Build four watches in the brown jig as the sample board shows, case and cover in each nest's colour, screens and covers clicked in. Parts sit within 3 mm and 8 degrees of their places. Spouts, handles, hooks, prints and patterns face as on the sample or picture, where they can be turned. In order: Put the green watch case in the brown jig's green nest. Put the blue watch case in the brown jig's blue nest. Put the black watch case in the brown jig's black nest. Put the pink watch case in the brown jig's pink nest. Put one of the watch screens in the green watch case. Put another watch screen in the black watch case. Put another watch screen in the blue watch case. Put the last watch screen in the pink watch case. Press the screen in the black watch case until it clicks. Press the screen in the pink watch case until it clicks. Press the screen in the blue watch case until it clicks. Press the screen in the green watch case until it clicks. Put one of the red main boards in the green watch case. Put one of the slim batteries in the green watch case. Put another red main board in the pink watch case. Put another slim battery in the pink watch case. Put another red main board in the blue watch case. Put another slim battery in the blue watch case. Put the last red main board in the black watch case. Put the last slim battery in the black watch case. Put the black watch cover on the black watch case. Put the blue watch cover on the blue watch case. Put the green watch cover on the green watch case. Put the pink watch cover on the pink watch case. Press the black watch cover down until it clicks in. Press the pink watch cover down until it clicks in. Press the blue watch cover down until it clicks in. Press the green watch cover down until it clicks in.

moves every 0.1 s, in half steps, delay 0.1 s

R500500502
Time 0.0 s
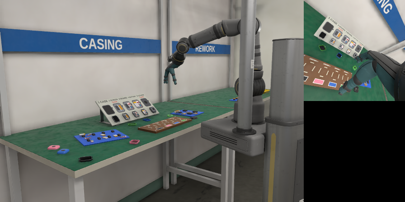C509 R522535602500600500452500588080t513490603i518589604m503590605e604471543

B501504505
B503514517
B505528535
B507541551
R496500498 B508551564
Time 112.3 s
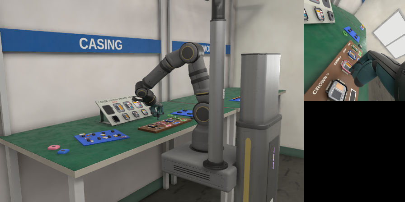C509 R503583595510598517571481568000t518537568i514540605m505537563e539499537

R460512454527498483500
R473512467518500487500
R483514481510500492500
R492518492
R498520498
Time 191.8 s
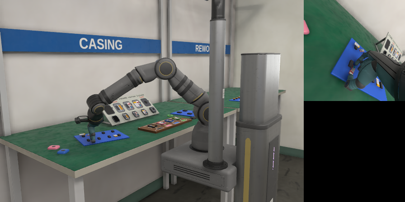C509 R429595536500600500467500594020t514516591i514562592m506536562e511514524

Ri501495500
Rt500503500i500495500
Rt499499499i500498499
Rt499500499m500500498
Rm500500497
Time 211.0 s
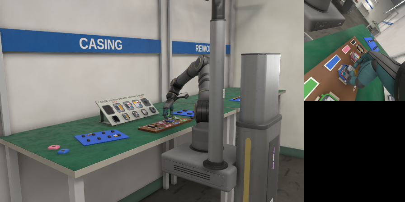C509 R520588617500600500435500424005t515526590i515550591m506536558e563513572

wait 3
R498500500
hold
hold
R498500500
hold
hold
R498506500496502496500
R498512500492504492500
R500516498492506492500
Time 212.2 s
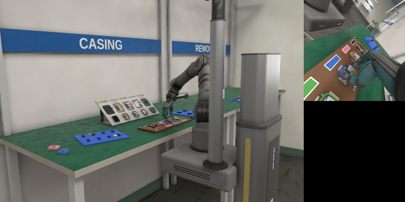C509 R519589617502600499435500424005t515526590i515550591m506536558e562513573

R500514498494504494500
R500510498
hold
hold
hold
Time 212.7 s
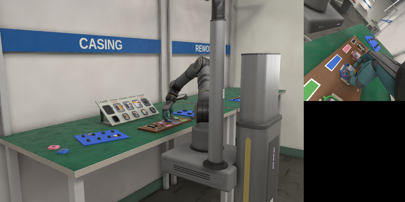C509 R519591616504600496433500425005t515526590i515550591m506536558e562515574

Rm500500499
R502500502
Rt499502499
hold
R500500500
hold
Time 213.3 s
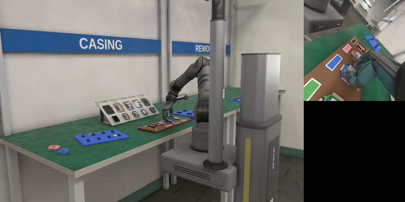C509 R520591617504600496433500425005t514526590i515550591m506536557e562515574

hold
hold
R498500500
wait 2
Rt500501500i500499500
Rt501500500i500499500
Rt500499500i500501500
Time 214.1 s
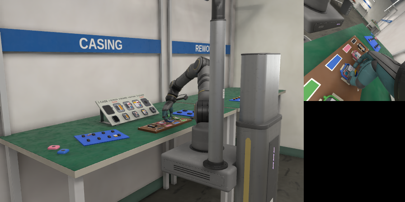C509 R519591616504600496433500425005t514526590i515550591m506536557e562515574

Rt500498500i500502500
Rt499497500i499503500
Rt499496500i499506500m500500502
Rt500498500m500500504
hold
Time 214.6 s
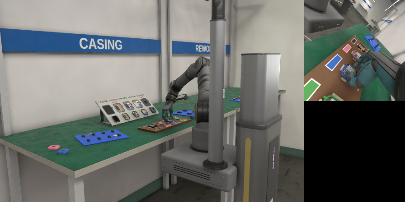C509 R519591616504600496433500425011t513522590i515554592m506536558e562515574

Ri500502500m499500503
hold
Rm500500501
hold
Rm500500501
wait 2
R500486500
R500472500
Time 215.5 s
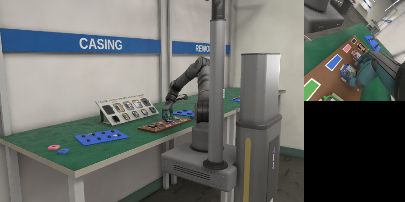C509 R519591616504600496433500425012t514522590i514557592m505536562e562515574

R500450500
R500440500
R500452500
R500472500
hold
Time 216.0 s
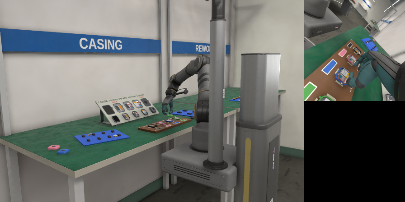C509 R519582616504600496433500425012t514522590i514557592m505536562e561512571

hold
hold
hold
B497504500
B490513500
B481525500
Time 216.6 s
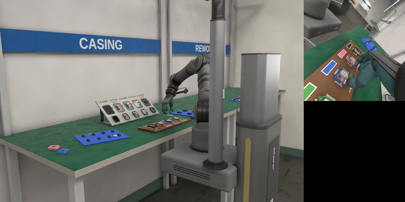C509 R519582615504600495433499425012t514522590i514557592m505536562e561512569

B475531500
B477529500
B485518500
hold
hold
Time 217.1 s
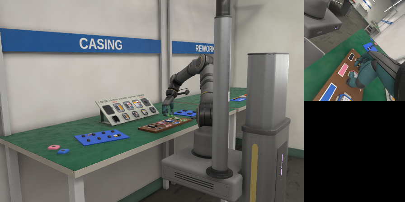C509 R519581599504600496433500425012t514522590i514557592m505536562e561512555

R500502504
hold
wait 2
R498500500t500499500
R492498496500506500500t500494500i499505500
R480496493500514500500
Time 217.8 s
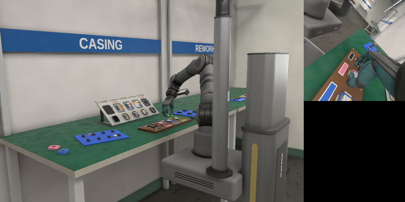C509 R519581600504600496433500425013t514521590i514557592m505536562e561512555

R459492486502530500500
R437488476502544498500
R411486468504562498500
R388484458504578498500
R372486453504590500500
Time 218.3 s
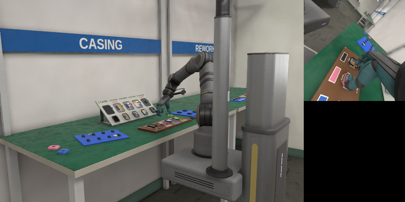C509 R510580597504600496419501441021t514516590i514562592m505536562e559508550

R366486449506596500500
R364490449506598500500
R366494449506596500500
R370498451504592500500
R376498453504588500500
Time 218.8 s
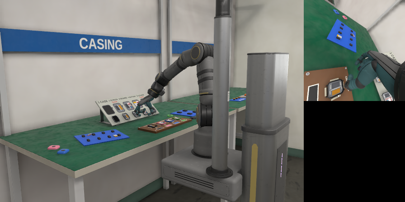C509 R481578586504600497401504509021t514516590i514562592m505536562e550498531

R384498457504580502500
R392496460504574502500
R394498462504572504500
R396502462504572502500
R388508460504578502500
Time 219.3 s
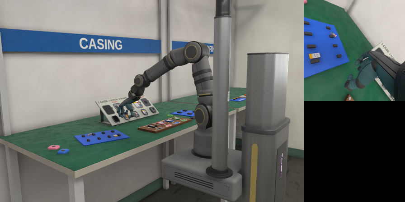C509 R461578577503600497417504556021t514516590i514562592m505536562e543498527

R380514459504584502500
R372522457506592502500
R368530455506594502500
R378536457506588502500
R394538460504576502500
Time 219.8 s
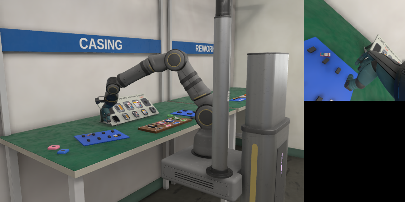C509 R437581568502600498462502592021t514516590i514562592m505536562e521508526

R423534469504558502500
R447524476502540502500
R469514487502524502500
hold
R496502500500504502500
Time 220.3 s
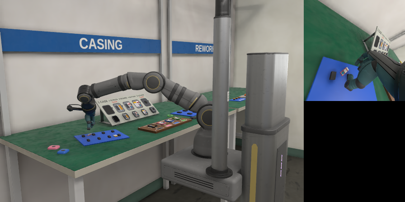C509 R421587562501600500502500600021t514516590i514562592m505536562e499530523

hold
hold
R500498502
hold
hold
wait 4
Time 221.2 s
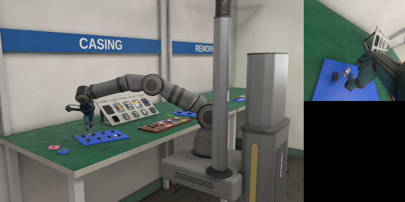C509 R420588562500600500503500600021t514516590i514562592m505536562e499530523

hold
R502498502
R504498502
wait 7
R500510502
R500522502500502500500
R500532502
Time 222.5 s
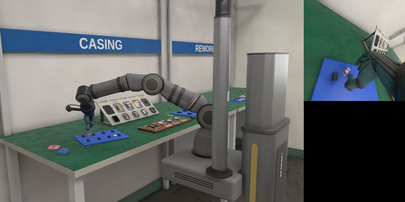C509 R421588562500600500503500600021t514516590i514562592m505536562e499530523

R500532500
R502528500
R502520500
R502512502
hold
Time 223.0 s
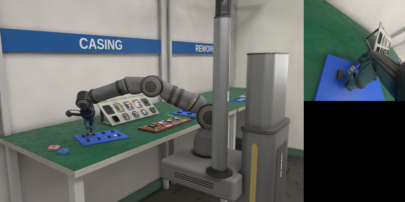C509 R421594562500600500504500600021t514516590i514562592m505536562e498532523

hold
hold
Rt500503500i500497500
Rt501505500i501495500
Ri501495500
Ri501495500
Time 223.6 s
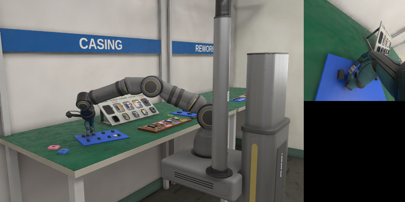C509 R421595562500600500504500600016t514519590i514559592m505536562e498532523

Rt499499500i500499499
Rt499500500i500498499m500500498
Rm500500497
Rt500502500i500498500
Ri500498500m500500497
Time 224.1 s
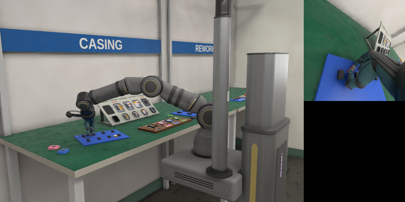C509 R421594562500600500504500600015t514519590i514557591m505536560e498532523

Rt500502499
Ri500497499
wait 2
R500494502
R502484502
R508470504500498500500
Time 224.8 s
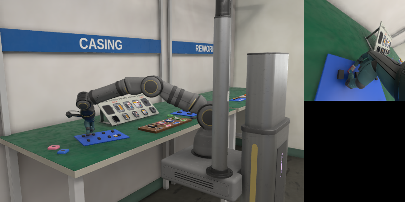C509 R421594562500600500504500600015t514519591i514558592m505536558e498532523

R518454507500494500500
R539446514500488500500
R561442524500480500500
R589442534498472500500
R612446542498464500500
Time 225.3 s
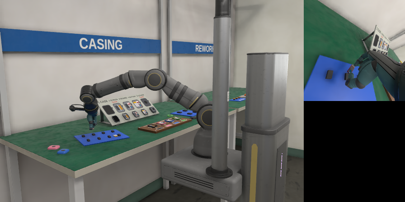C509 R427585564500600500496500600014t514520590i514558592m505536558e508518524

R630460547500458500500
R640474548500456500500
R644490550500454498500
R646496550500454498500
R644506550500454498500
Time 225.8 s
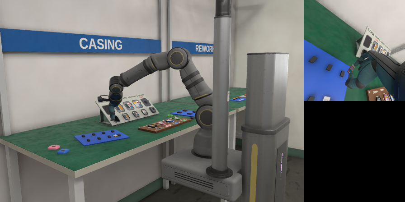C509 R453578574500600500467500594014t514520590i514558592m505536558e534500523

R640512548500454500500
R634520547498456500500
R626524545498458498500
R616526543500462498500
R604528540500464498500
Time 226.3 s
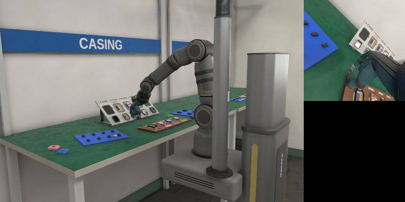C509 R478581583499600499442500581014t514520590i514558592m505536558e548496519

R592528536502468500500
R579528531500472500500
R561522526500478500500
R543518518500484500500
R524510511
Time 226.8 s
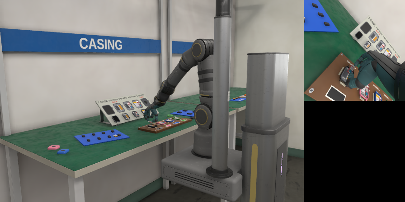C509 R497587591500600499425500566014t514520590i514558592m505536558e551496520

hold
hold
hold
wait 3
R498500500
hold
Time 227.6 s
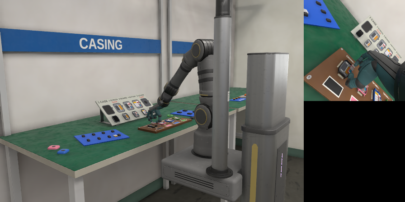C509 R499588592500600500423500564014t514520590i514558592m505536558e551496521

R498502500
hold
hold
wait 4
R500506502500492504500
R500512502500484506500
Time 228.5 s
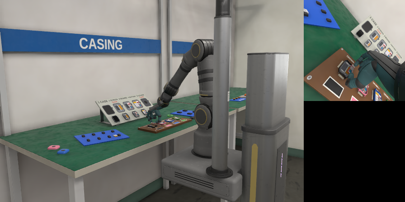C509 R499588592500600500423500564014t514520590i514558592m505536558e551496521

R500514504500484508500
R500512504502488506500
R500510502
R500506500500496502500
R500504500
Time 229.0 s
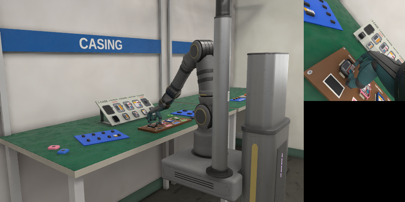C509 R499591592496600500418497557014t514520590i514558592m505536558e550497523

hold
hold
hold
Rt501501500i500498500
Ri500499500
Rt500499500i500501500
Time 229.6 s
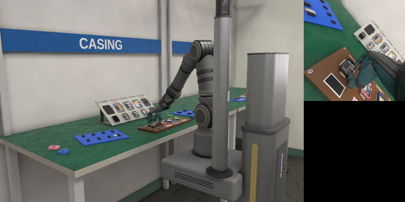C509 R499591592496600500418497557014t514520590i514558592m505536558e550497524

Rt499498500i500502500
Rt499497500i500503500
Rt499495500i499506500m500500502
Rm500500503
Rm500500503
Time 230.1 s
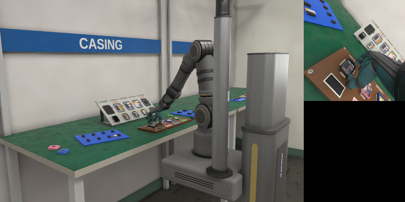C509 R499591592496600500418497557020t514516591i514562592m505536559e550497524

Rm500500503
hold
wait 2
R502492498500500496500
R508486494498500494500
R513482485496500488500
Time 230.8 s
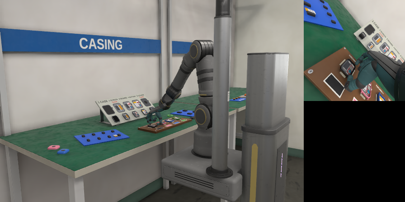C509 R499591592496600500418497557023t513514590i513564592m505536562e550497524

R521486479491500484500
R521496479491500482500
R517504485493500486500
R510510492
R504510496498500496500
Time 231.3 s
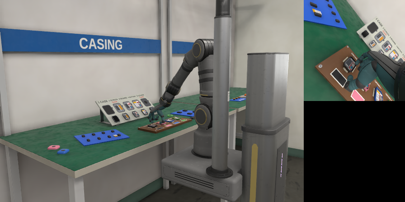C509 R503589588506600496418508557023t513514590i513564592m505536562e552496520

R500510500
R498508502
R498506504
R500504504
R502502506i500501500
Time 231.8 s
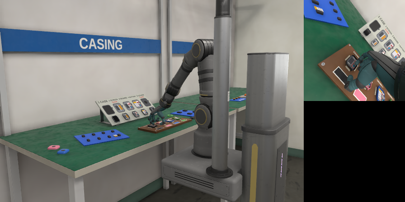C509 R503590588507600495418509557023t513514590i513563591m505536562e552496521

R502502506
R502502506
R502502506
R502498504
R502494504i500501501
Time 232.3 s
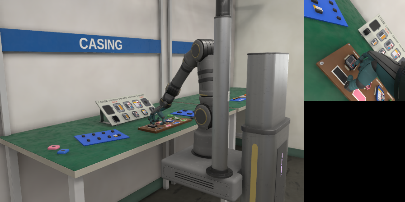C509 R504591589507600495418509557023t513514590i514564591m505536562e551496521

R500484502
R500478502
R500480502
hold
hold
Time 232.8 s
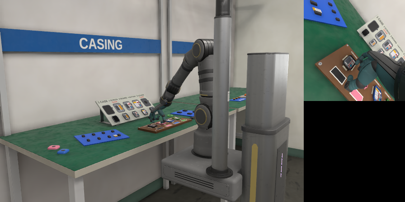C509 R504588589507600495418509557023t513514590i514565592m505536562e552496520

hold
hold
hold
R500500500
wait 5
R498504498
R496508496
R496510494
R496510494
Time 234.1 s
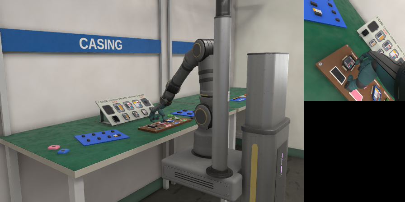C509 R504588588507600495418509557023t513514590i514565592m505536562e552496520

R498510496
R500510498
R500510500
R500508502
R500506502
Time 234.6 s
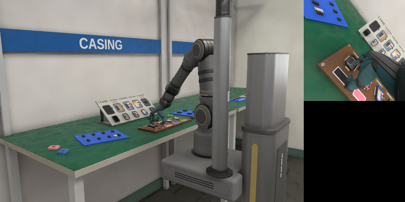C509 R504590588507600495418509557023t513514590i514565592m505536562e552496521

R500504504
R502504504
R504504506
hold
R504502504
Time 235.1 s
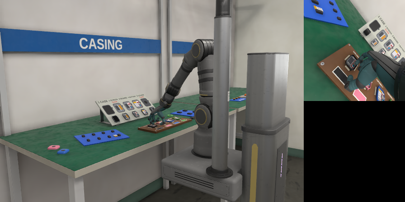C509 R504590588507600495418509557023t513514590i514564591m505536562e551496521

R502498504i499500501
R502494502
R500486502i499501501
R500480500
R500482500
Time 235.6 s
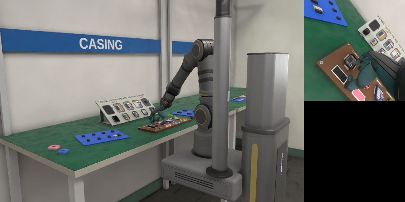C509 R504590589507600495418509557023t513514590i513564592m505536562e552496521

Ri500500499
hold
R500498502
hold
hold
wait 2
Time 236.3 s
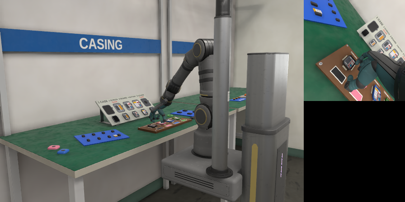C509 R504587589507600495418509557023t513514590i513564591m505536562e552496520

hold
R494502492
R489504484
R485510479
R487512482
R490516488
R494516494
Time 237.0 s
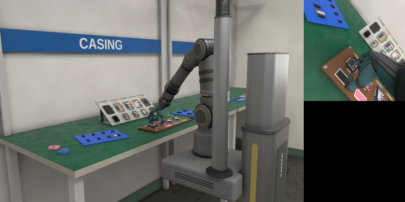C509 R502589585507600495418509557023t513514590i513564591m505536562e553496519

R498512498
R500508502
R502502504
R502500506
R504500506
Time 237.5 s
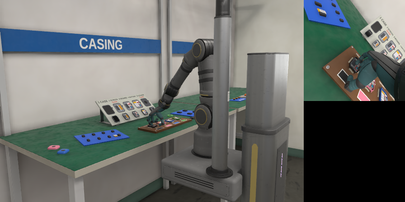C509 R502591585507600495418509557023t513514590i513564591m505536562e552496520

hold
hold
R502500502
hold
hold
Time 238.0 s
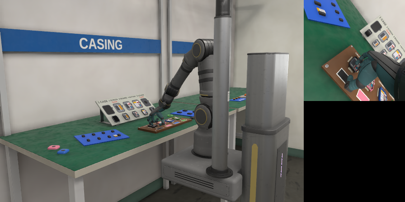C509 R503591586507600495418509557023t513514590i513564591m505536562e552496520

R498500500
R496500498
R496498496
R496498496
R498492496
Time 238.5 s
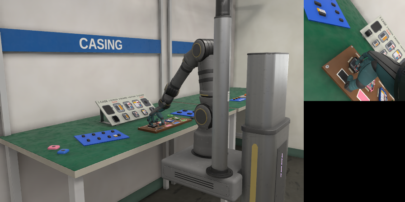C509 R502591585507600495418509557023t513514590i513564591m505536562e552496520

R500488496
R506480496
R512478494
R512482496
hold
